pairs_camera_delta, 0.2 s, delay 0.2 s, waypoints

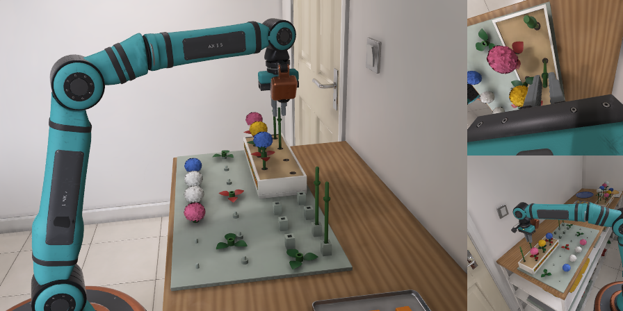R 135 -131 1360, 6 92 39, 99 -10 6, 15. Camera 595, -7 -92 -39

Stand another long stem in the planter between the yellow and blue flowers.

position x=-2 y=-24 z=-21 rotation rx=+0.1 ry=+0.0 rz=-0.1 grip=+15
